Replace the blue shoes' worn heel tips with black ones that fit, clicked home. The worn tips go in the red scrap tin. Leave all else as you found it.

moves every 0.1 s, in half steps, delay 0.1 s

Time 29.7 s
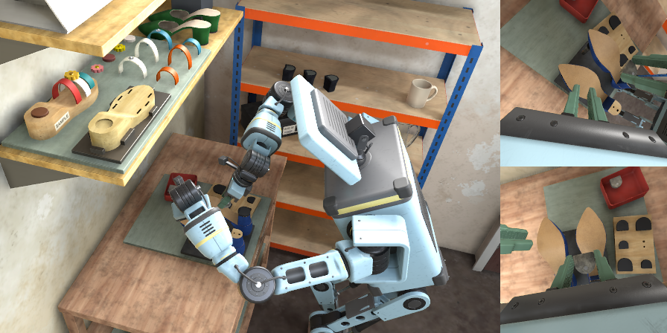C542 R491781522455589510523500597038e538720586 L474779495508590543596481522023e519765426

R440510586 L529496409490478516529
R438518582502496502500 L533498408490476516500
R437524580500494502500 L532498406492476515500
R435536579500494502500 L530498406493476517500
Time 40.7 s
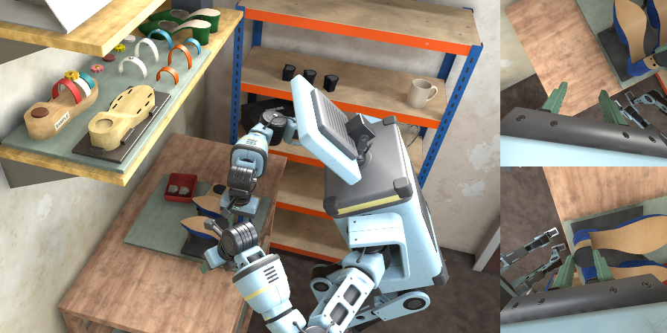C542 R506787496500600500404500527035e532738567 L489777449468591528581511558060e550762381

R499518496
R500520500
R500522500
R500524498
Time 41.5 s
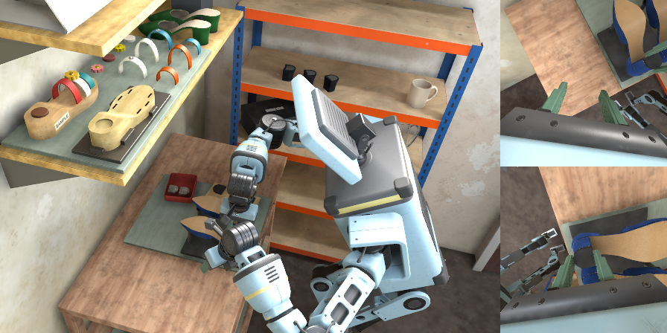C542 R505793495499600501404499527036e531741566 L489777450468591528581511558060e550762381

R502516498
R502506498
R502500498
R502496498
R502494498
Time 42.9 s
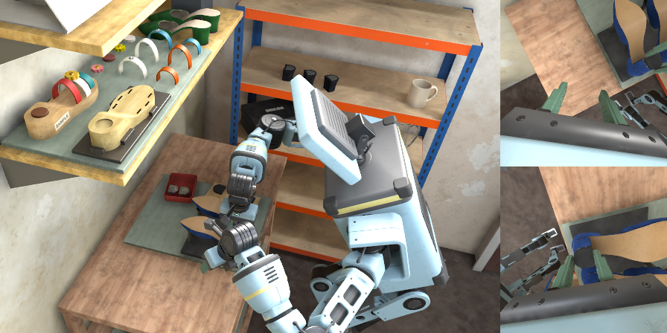C542 R505793495499600501404499527041e531741567 L489777449468591528581511558060e550762381

hold
R500496500
R502488498500500498500
R500478500498504498527
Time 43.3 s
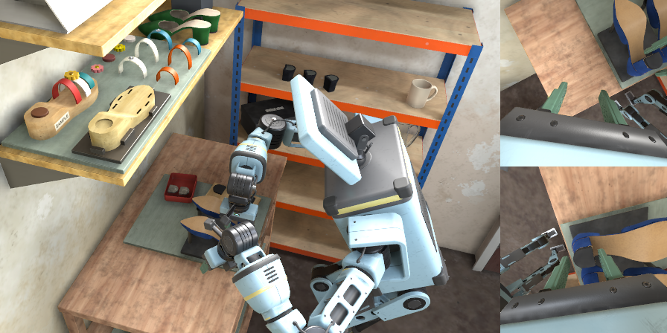C542 R505793495499600501404499527053e531741567 L489777449468591528581511558060e550762381

R499468508494510503500
R497458519489520508500
R494448529483534511500
R494442537478544513500
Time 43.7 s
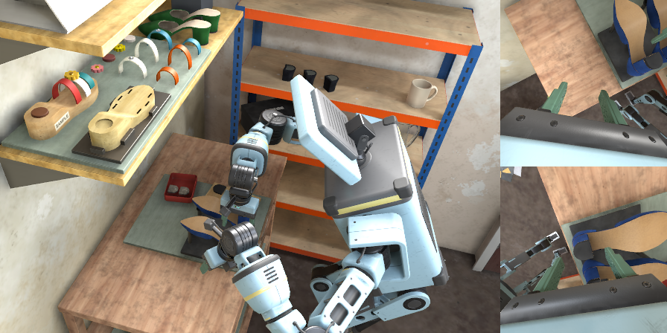C542 R505786497497600496406498535080e532738571 L489777449468591528581511558060e550762381

R490442542474550516500
R490446544474550516500
R492450540478546515500
R493462531483538511500
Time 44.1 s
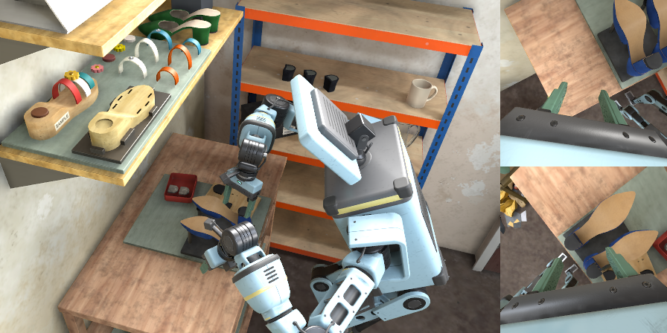C542 R504775505483597484422497563080e534733588 L489777449468591528581511558060e550762381

R495474521489524508500
R496486513493514505500
R499494504
hold
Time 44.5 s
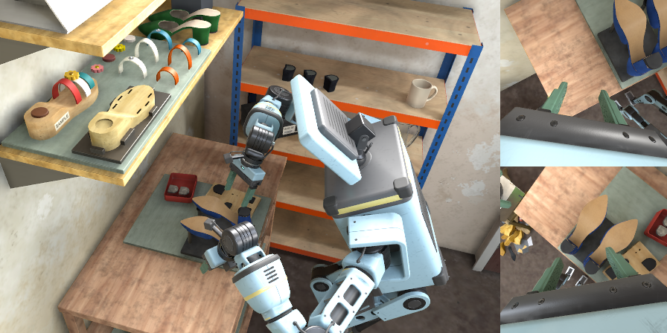C542 R502767511469593478441500580080e537730596 L489777449468591528581511558060e550762381

hold
hold
hold
hold
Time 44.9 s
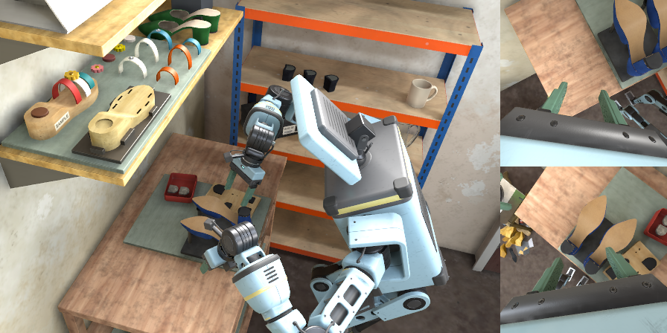C542 R502767511469593478441500581080e537730596 L489777449468591528581511558060e550762381

hold
hold
hold
hold
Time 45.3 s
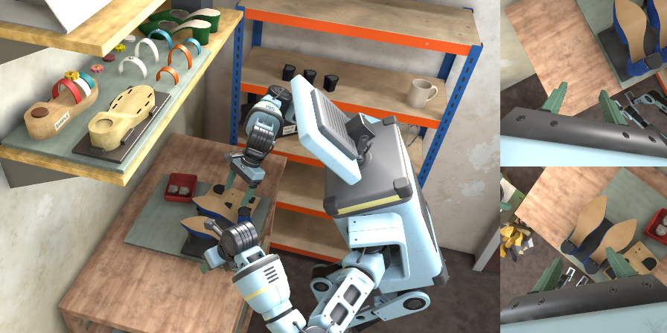C542 R502767511469593478441500581080e537730596 L489777449468591528581511558060e550762381

hold
hold
hold
hold
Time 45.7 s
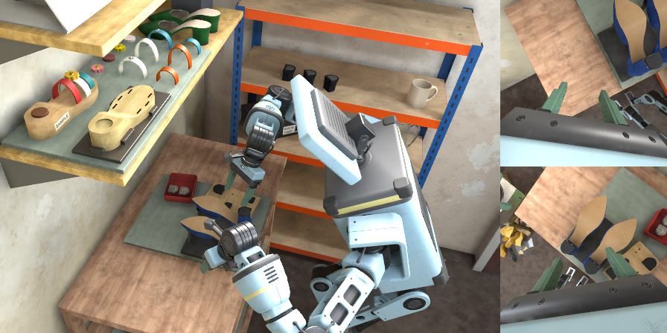C542 R502767511469593478441500581080e537730596 L489777449468591528581511558060e550762381

done
